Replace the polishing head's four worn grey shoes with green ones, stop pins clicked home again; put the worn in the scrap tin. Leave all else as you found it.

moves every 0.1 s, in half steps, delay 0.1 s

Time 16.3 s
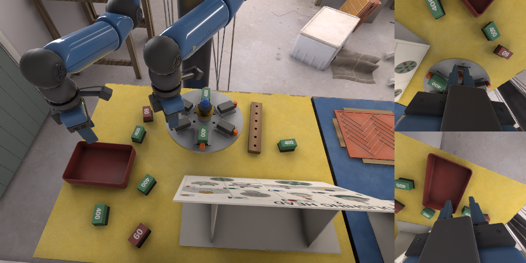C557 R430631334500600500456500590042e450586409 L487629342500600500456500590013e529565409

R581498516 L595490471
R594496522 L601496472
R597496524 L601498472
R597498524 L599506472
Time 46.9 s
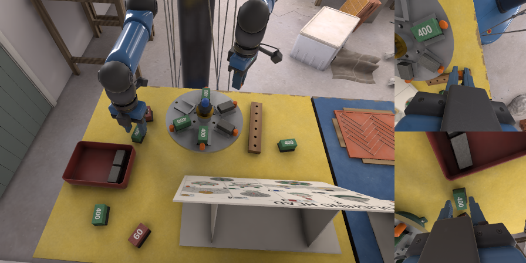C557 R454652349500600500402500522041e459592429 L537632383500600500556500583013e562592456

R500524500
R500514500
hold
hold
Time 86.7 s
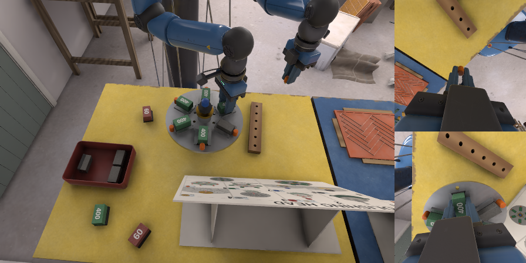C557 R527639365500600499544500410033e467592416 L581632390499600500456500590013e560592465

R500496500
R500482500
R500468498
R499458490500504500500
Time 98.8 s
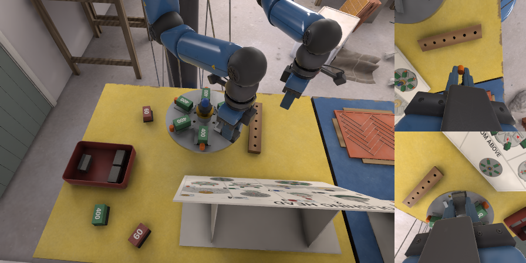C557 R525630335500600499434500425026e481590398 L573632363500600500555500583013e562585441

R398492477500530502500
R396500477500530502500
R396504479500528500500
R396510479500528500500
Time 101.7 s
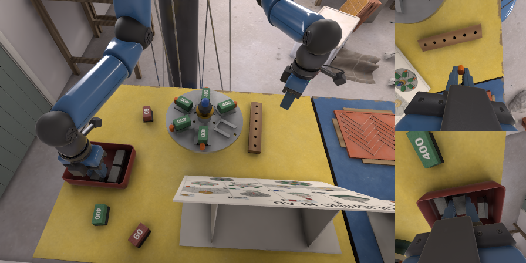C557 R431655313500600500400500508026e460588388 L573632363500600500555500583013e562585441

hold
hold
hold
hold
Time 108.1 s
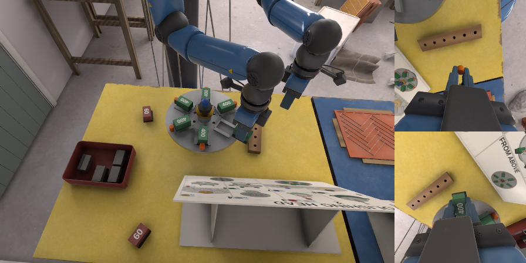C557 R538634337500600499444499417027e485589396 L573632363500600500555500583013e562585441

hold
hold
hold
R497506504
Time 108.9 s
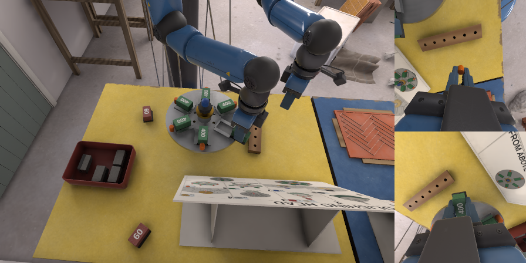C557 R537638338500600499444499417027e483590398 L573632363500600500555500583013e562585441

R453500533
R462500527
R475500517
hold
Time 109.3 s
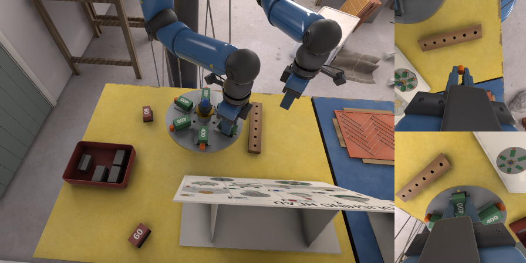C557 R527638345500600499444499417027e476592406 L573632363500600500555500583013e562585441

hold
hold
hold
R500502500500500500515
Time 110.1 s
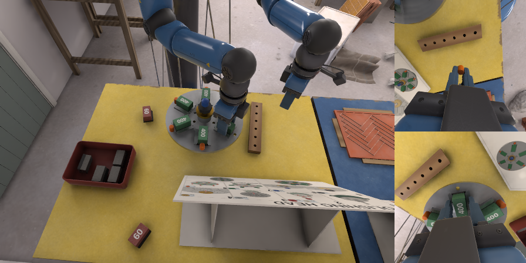C557 R526639346500600499444499417042e476592407 L573632363500600500555500583013e562585441

R500484500
R498472500
R494460497
R487456490 L498500500
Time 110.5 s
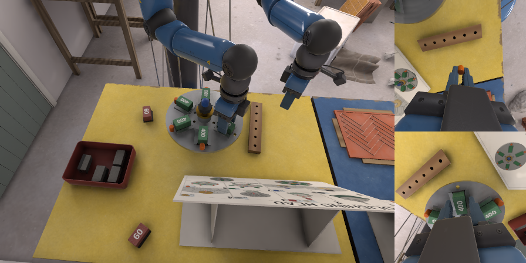C557 R526636346500600499444499417042e476592406 L573632363500600500555500583013e562585441

R468472471 L487498492
R448490452 L472496482
R434500442 L448494468
R425504434 L426492455
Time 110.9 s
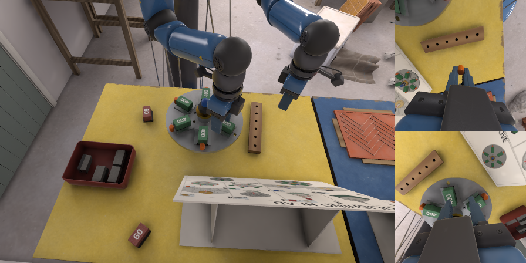C557 R519629339500600499444500417042e476592404 L570631361500600500555500583013e561584440

R423506432 L415490447
R423506432500500502540 L413488445
R425506434500500502540 L415488447
R427504435500500500540 L418490450
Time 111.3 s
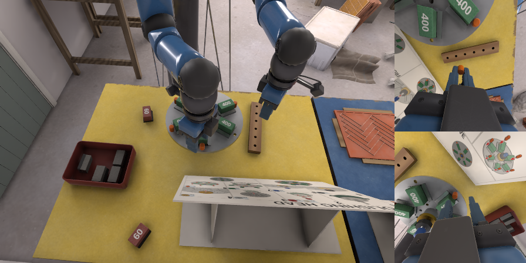C557 R502630325500600500444500417042e476591398 L553630350500600500555500583013e555579429

R437504444498500500540 L431496460
R450502454498500502529 L448506468
R464500468 L468522481
R478500483 L487532494
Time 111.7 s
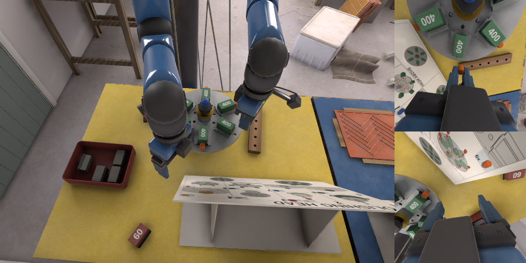C557 R488632312500600500444500417091e474589389 L537629340500600500555500583013e549571419

R493500493 L496532501
L498524502
L500512502
hold
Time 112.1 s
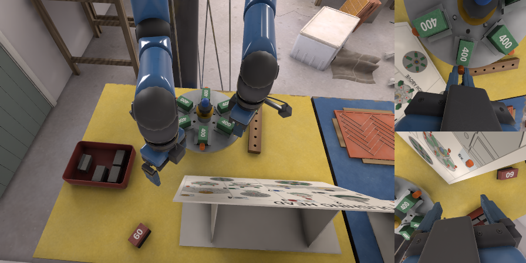C557 R486632309500600499444500417094e474588387 L535636339500600500555500583013e548570418

hold
L500504500
L498510502
L498512502
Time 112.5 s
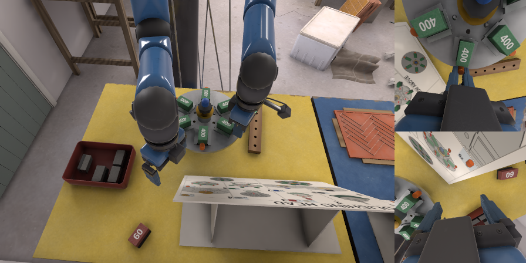C557 R486632309500600499444499417094e474589387 L535637339500600500555500583013e548570418

L500516502
L500518500
R498500500 L500522500
L500520500
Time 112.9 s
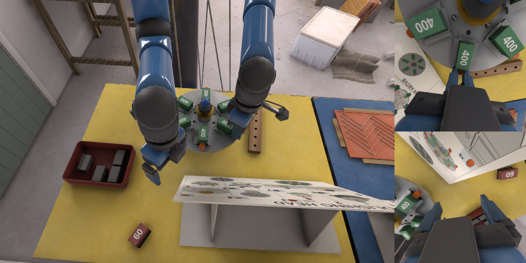C557 R486631310500600499444499417094e474588387 L535639340500600500555500583013e547570418

hold
L502504500
L502496500
hold
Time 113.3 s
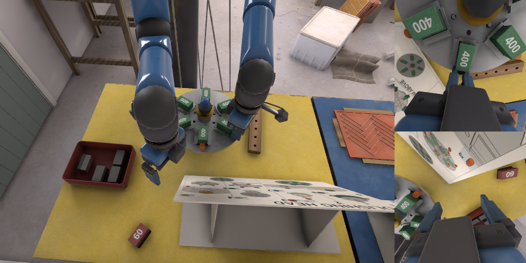C557 R485632310500600499444499417094e474589387 L535641340500600500555500583013e547570418

L500496500
hold
hold
L500496500500500502514
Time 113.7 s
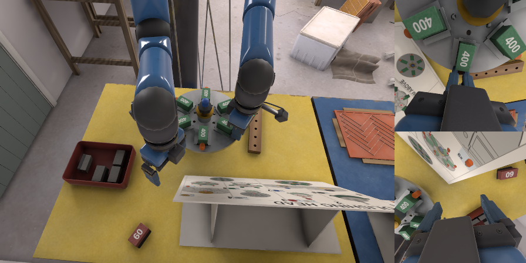C557 R485632309500600499444499417094e474589387 L535640340500600500555500583013e547570418

hold
hold
hold
L500498502
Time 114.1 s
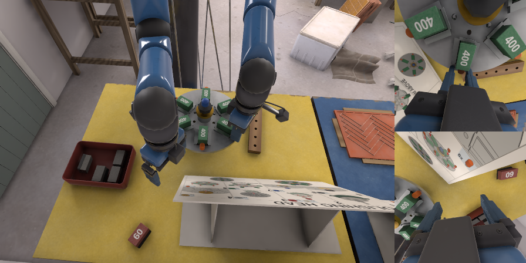C557 R485632309500600499444499417094e474588387 L535640339499600500555501583027e548570418

L500484500
L502468502
L505456507
L510452516500500498540
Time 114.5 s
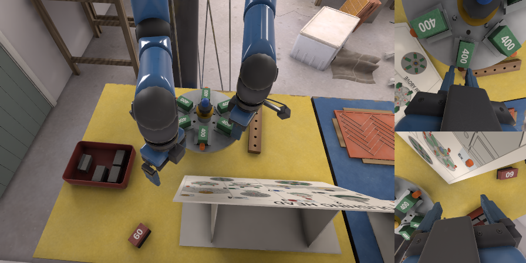C557 R485632309500600499444499417094e474588387 L535637340499600500555501583027e548571419

L527466538500500498540
L543484563500502500540
L555496579502500500540
L561498584502500500540
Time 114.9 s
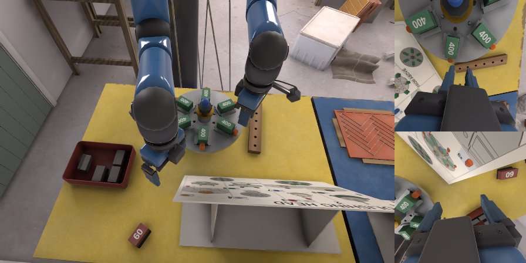C557 R485632309500600499444499417094e474589387 L539629346500600499555501583027e551577427

L555500577500500500540
L543500563500500500535
R500500500 L530500543
L519500525
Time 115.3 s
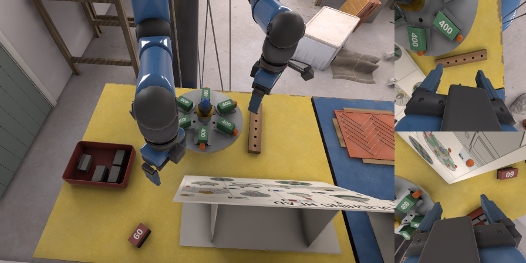C557 R486632309500600499444499417094e474588387 L552628364499600499555502583087e556586443

L508500511
hold
hold
L500500500
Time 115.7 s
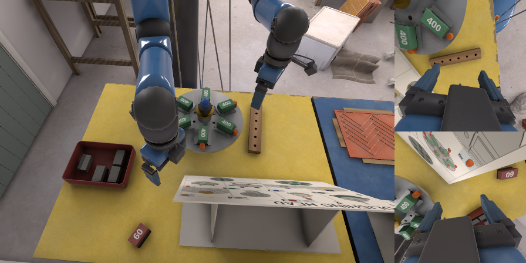C557 R486632309500600499444499417094e474589387 L555628367499600499555501583093e556587446

hold
hold
hold
hold
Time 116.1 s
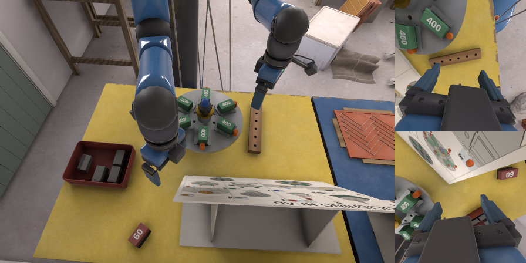C557 R486632309500600499444499417094e474589387 L555628367499600499555501583093e556587446

hold
hold
hold
hold
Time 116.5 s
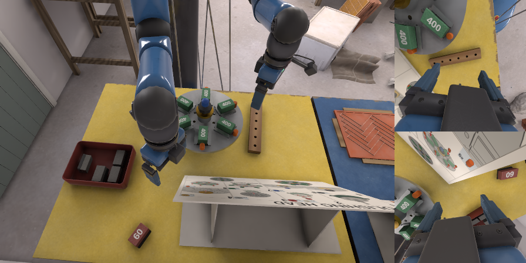C557 R486632309500600499444499417094e474589387 L555628367499600499555501583093e556587446

done
